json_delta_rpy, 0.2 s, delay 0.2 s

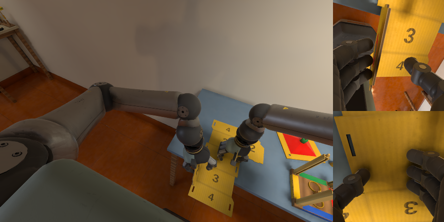R 509 -109 20, 0 0 -100, 2 100 0, 47, tips 0 -34 145, 23 31 146, 0 31 146, -23 31 146. L 377 5 101, 5 -30 -95, 16 -94 31, 40, tips 0 30 145, 23 -28 147, 0 -28 147, -23 -29 146. Base. Camera 123 34 703, 58 27 -77, 43 -90 0

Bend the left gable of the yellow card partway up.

{"right": {"position": {"x": -0.1, "y": -0.3, "z": 0.0}}, "left": {"position": {"x": -0.1, "y": -13.1, "z": -0.8}, "rotation": {"roll": 2.8, "pitch": 0.5, "yaw": 0.0}, "grip": 0.31}}
